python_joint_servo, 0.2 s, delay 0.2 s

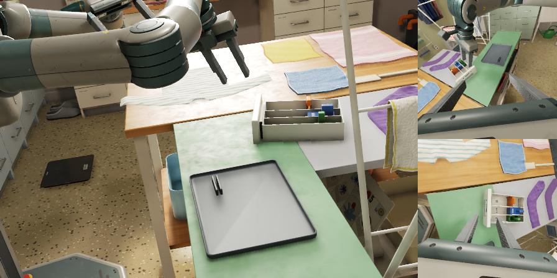R joints 94 41 -86 109 -105 83 11, 676 -179 188, 40 7 -92, 78 -55 30, 54. L joints 67 27 -42 141 -109 89 27, 472 -21 290, 35 -70 -62, -92 -37 -10, 128. Torso joints 681. Camera 281 -1240 627, 24 84 -48, 94 -33 -11
right.servo_j([1.642, 0.713, -1.502, 1.899, -1.840, 1.443, 0.198])
right.gripper.move(0.054)
left.servo_j([1.167, 0.463, -0.740, 2.459, -1.911, 1.547, 0.480])
left.gripper.move(0.128)
torso.move(0.681)

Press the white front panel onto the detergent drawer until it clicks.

right.servo_j([1.649, 0.711, -1.506, 1.918, -1.851, 1.461, 0.220])
